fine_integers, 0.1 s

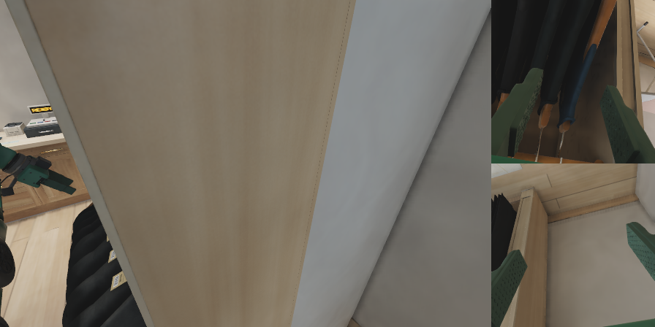R 410 -250 1301, 38 0 -93, 0 100 0, 104. L 70 918 1372, 58 11 -81, -16 99 2, 58. Base. Head 57 29. Camera 249 77 1798, 47 74 -48, 84 -54 0
40981,-24965,130109,7,27550,-6,10382,7002,91819,137176,-1922,25038,872,5797,0,0,0,9995,5001

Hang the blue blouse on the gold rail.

40979,-24992,130118,3,27552,0,10381,4719,89815,139744,-2065,24579,743,9797,-3,-1,0,9986,4997
